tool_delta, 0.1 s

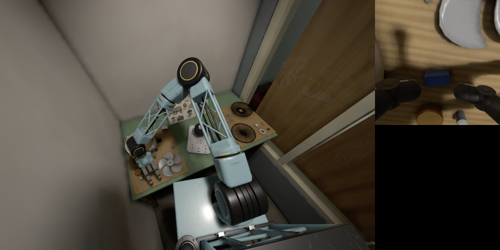R -273 873 328, 1 100 -1, 54 -2 -84, 39, tips 0 -32 158, 30 125 156, 0 30 160, -30 125 156. Base. Camera 1701, 0 78 62, 100 0 0

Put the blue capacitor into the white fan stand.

R500501514501500500501t500500501i500500500m500500500r500500500 B500500500
